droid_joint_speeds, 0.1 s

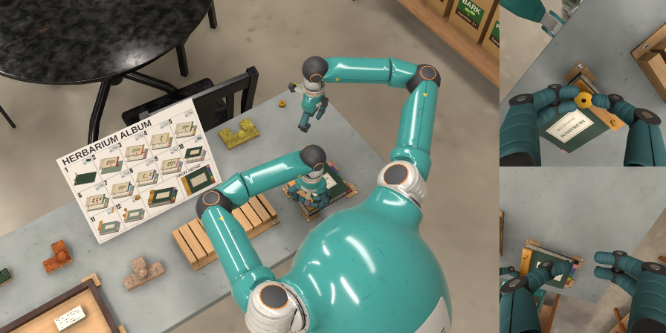R joints 90 88 -54 112 -80 96 -57, 454 -319 153, -1 -1 -100, 24 -97 0, 30, tips 0 -24 129, 12 23 130, -12 23 130. L joints 108 9 -74 98 -97 92 142, 302 -154 49, -1 0 -100, 85 53 -1, 17, tips 0 20 130, 12 -13 130, -12 -15 130. Torso joints 411. Base. Camera -264 577 1620, 42 -37 -83, -69 -72 -3

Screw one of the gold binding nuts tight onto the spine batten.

[0.00, 0.00, 0.00, 0.00, 0.00, 0.00, 0.00, 0.76, 0.000, 0.000, 0.000, 0.000, 0.000, 0.000, 0.000, 0.000, 0.000, -0.03, 0.01, 0.01, -0.01, 0.00, -0.03, -0.03, 0.99, 0.000, 0.000, 0.000, 0.000, 0.000, 0.000, 0.000, 0.000, 0.000, 0.000, 0.000, 0.000, 0.00]
